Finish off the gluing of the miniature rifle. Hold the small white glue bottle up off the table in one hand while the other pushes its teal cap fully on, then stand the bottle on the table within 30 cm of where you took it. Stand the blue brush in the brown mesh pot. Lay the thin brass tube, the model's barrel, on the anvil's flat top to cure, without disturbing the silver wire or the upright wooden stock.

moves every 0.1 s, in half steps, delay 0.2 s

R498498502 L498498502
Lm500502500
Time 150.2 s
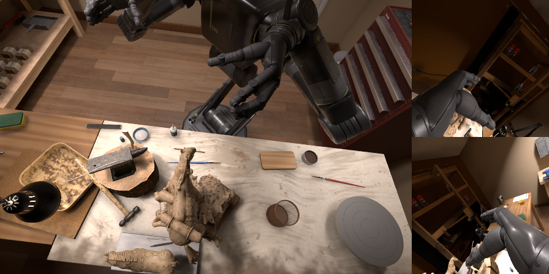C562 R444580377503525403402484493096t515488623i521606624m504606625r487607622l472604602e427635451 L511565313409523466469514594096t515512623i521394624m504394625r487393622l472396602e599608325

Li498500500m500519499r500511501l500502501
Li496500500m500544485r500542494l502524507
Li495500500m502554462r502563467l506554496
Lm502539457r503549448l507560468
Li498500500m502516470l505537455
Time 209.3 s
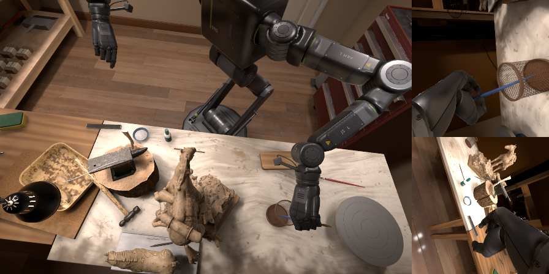C562 R411643407471595485546500411021t515522624i515573625m507543574r490540566l478539560e417607511 L589660264558563448564504576000t518465606i519446609m507456566r490458560l478460554e633597352

hold
hold
hold
Lt500499499i500502499
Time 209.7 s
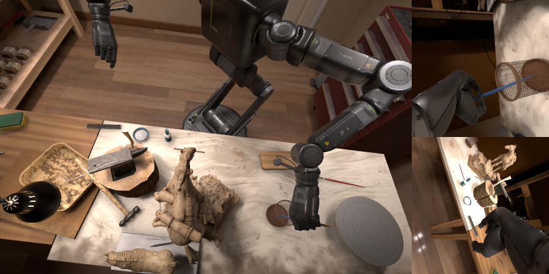C562 R411643407471595485546500411021t515522624i515573625m507543574r490540566l478539560e417607511 L589660264558563448564504576000t518465606i519446609m507456566r490458560l478460554e633597352

Lt501500500i500501500
Lt500501500i500499500
Lt500502500i500498500
Lt500502500i500497500
Lt500503500i500497500
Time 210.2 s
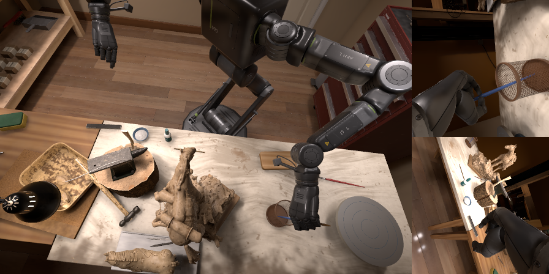C562 R411643407471595485546500411021t515522624i515573625m507543574r490540566l478539560e417607511 L589660264558563448564504576000t518466607i519446609m507456566r490458560l478460554e633597352

Lt499508500i498490499m500500502r500500502l500500502
Lt499506500i498490499m500501505l501501503
Lt500503500i499493499m500500506r500500502
Lr500500502l501501503
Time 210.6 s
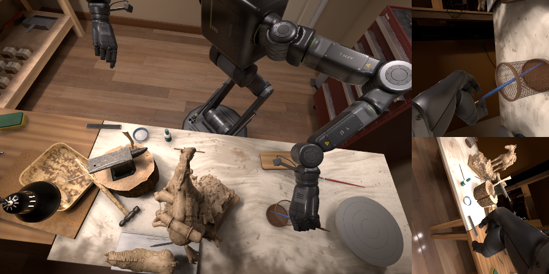C562 R411643407471595485546500411021t515522624i515573625m507543574r490540566l478539560e417607511 L589660264558563448564504576007t518470607i518440609m507456567r490458560l478460555e633597352

Lt500499500m500500503r500500502
Lr500500502
Ll500500501e502508502
Lr500501501e507518507
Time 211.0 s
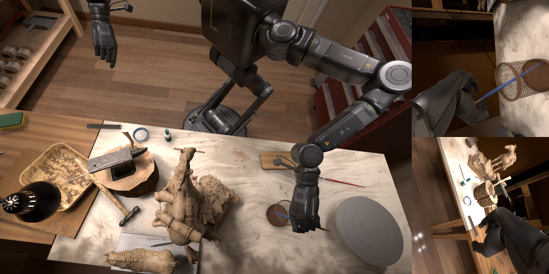C562 R411643407471595485546500411021t515522624i515573625m507543574r490540566l478539560e417607511 L589660264558563448564504576013t517473607i517433608m507457574r490458564l479461559e633597352

Lr500501501e507528507
Le507528507
Lr500501501e510530511
Le507532509
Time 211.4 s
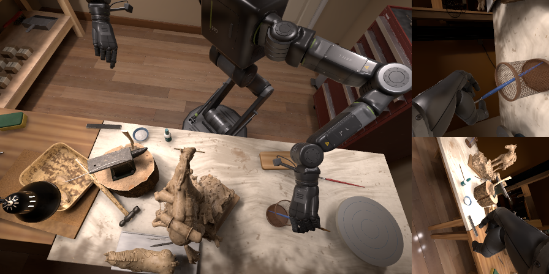C562 R411643407471595485546500411021t515522624i515573625m507543574r490540566l478539560e417608511 L589661264558563448564504576013t517473607i517433608m507457574r490459565l478461559e634600353

Le505534507
Le505536507
Le505536507
Re500506498 Le503538510
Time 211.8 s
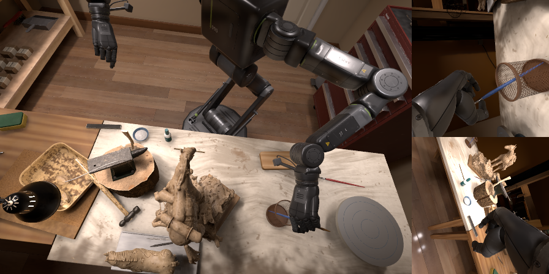C562 R411643407471595485546500411021t515522624i515573625m507543574r490540566l478539560e417607511 L589660264558563448564504577013t517473607i517433608m507457574r490460566l478461559e635606354

Le501540510
L496494503
L493496507e501516504
L484490512e500510502
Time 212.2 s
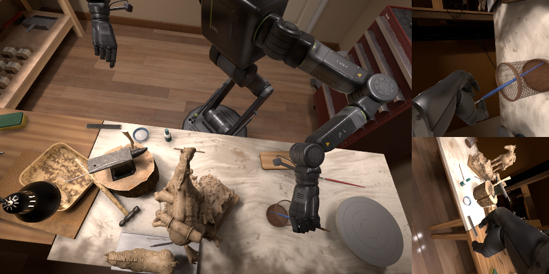C562 R411643407471594485546500411021t515522624i515573625m507543574r490540566l478539560e417608511 L589660264558563448564504577013t517473607i517433608m507457574r490460566l478461559e636613356

L475486522
L464478531
L454468543
L445458552502498502500
